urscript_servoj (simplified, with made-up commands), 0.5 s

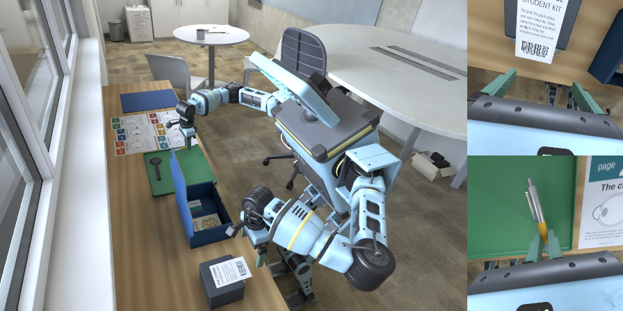R joints 108 69 -78 97 85 -90 20, 504 -437 55, 0 0 -100, 12 -99 0, 13. L joints 117 56 -80 115 91 -97 59, 466 267 116, 0 0 -100, 0 -100 0, 110. Torso joints 360. Base. Camera 760 774 899, -31 -74 -59, -93 36 5
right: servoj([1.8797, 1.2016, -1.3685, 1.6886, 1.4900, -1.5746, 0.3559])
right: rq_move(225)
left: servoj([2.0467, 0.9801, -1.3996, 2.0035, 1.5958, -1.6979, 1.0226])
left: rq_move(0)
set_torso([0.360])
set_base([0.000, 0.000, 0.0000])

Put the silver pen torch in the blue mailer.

right: servoj([1.9630, 1.0040, -1.3864, 1.8270, 1.5123, -1.6572, 0.7235])
right: rq_move(255)
left: servoj([2.0420, 0.9804, -1.4023, 2.0029, 1.5925, -1.6939, 1.0214])
set_torso([0.361])
set_base([0.000, 0.000, 0.0001])
